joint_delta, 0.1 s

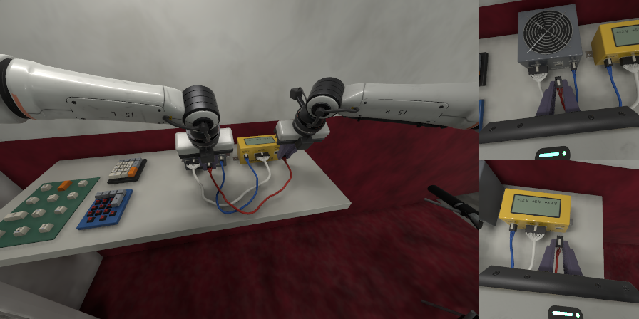R joints 113 43 -109 100 -98 67 58, 594 -206 65, 49 2 -87, 3 -100 -1, 17. L joints 116 15 -111 94 -95 72 87, 562 50 63, 48 6 -87, 12 -99 0, 17. Torso joints 203. Base. Head -6 37. Camera 156 -9 386, 80 -8 -60, -10 -100 0

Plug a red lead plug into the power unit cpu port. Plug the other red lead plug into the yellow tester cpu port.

R483499500486497478464483 L480497496470489479461483 E500500
